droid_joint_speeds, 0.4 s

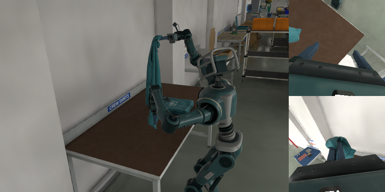R joints 129 22 -55 78 -106 70 39, 463 -19 1561, 82 57 -9, 57 -82 -9, 4. L joints 102 67 -76 117 -74 109 -107, 368 293 1083, 0 0 -100, -34 94 0, 110. Torso joints 379. Base. Camera -243 1630 1829, 43 -83 -37, -90 -44 -5

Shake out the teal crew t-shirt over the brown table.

[0.00, 0.00, 0.00, 0.00, 0.00, 0.00, 0.00, 0.95, 0.00, 0.00, 0.00, 0.00, 0.00, 0.00, 0.00, 0.00, 0.000, 0.000, 0.000, 0.000]
